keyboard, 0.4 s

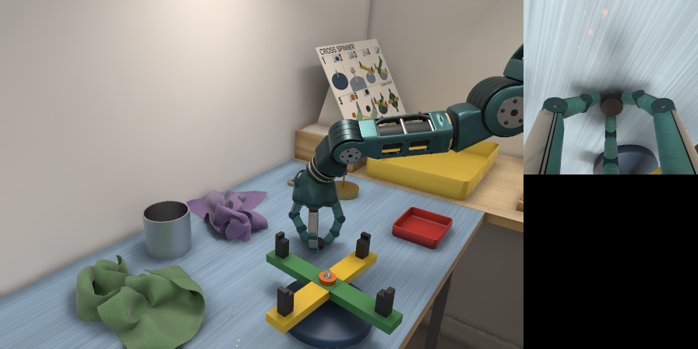R 115 468 737, 4 100 -4, 73 -6 -68, 37, tips 0 -27 152, 23 14 152, -23 13 153. Camera 487, 0 39 92, 100 0 0

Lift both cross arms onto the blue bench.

> r47 s5 q1 z51 thumb 0 -24 0 index 20 11 0 middle -20 11 0
